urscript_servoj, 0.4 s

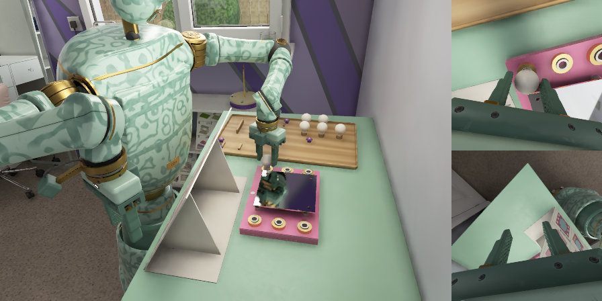R joints 141 77 -116 120 -117 121 100, 395 -373 281, 0 0 -100, -99 17 0, 53. L joints 88 51 -99 126 -136 95 129, 388 196 75, 0 -1 -100, 99 -16 1, 47. Torso joints 274. Base. Camera 799 -617 700, -49 69 -54, 84 54 -7
servoj([2.4615, 1.3494, -2.0314, 2.0923, -2.0426, 2.1050, 1.7485]) # right
rq_move(132) # right
servoj([1.5347, 0.8956, -1.7254, 2.1984, -2.3706, 1.6517, 2.2511]) # left
rq_move(146) # left
set_torso([0.274])
set_base([0.000, 0.000, 0.0000])

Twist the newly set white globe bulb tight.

servoj([2.4607, 1.3484, -2.0317, 2.0913, -2.0423, 2.1040, 1.7487]) # right
servoj([1.4494, 0.9002, -1.6287, 2.1969, -2.4284, 1.7235, 2.6910]) # left
rq_move(178) # left
set_base([0.000, 0.000, 0.0001])
